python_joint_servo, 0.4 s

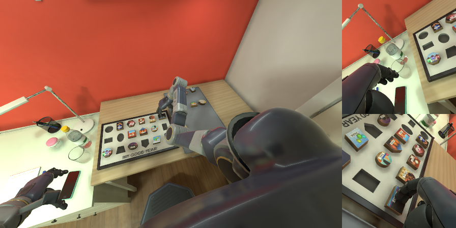R joints -3 45 42 61 0 -104 -102, 537 -264 50, -3 -13 -99, 25 96 -13, 60, tips 16 9 124, 24 84 125, 6 84 125, -10 41 65, -22 40 58. L joints 107 62 -99 141 46 -74 33, 329 273 187, 0 0 -100, -100 0 0, 96, tips 15 12 123, 21 -106 124, 4 -106 125, -13 -107 122, -28 -104 102. Torso joints 639. Base. Head -31 52. Camera 97 -37 674, 53 -31 -79, -51 -86 0
right.servo_j([-0.061, 0.792, 0.731, 1.058, 0.009, -1.819, -1.786])
right.gripper.move(0.060)
right.move_thumb(0.016, 0.009, 0.124)
right.move_index(0.024, 0.084, 0.125)
right.move_middle(0.006, 0.084, 0.125)
right.move_ring(-0.010, 0.041, 0.065)
right.move_little(-0.022, 0.040, 0.058)
left.servo_j([1.863, 1.085, -1.725, 2.465, 0.796, -1.300, 0.576])
left.gripper.move(0.096)
left.move_thumb(0.015, 0.012, 0.123)
left.move_index(0.021, -0.106, 0.124)
left.move_middle(0.004, -0.106, 0.125)
left.move_ring(-0.013, -0.107, 0.122)
left.move_little(-0.028, -0.104, 0.102)
torso.move(0.639)
base.move(0.000, 0.000, 0.000)
head.move(-0.534, 0.906)

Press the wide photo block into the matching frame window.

right.servo_j([-0.049, 0.781, 0.729, 1.006, 0.008, -1.765, -1.799])
right.gripper.move(0.061)
right.move_thumb(0.015, 0.009, 0.124)
right.move_index(0.024, 0.084, 0.126)
right.move_middle(0.006, 0.085, 0.125)
right.move_ring(-0.010, 0.041, 0.066)
right.move_little(-0.021, 0.040, 0.059)
left.servo_j([1.842, 1.083, -1.717, 2.459, 0.794, -1.310, 0.586])
torso.move(0.638)
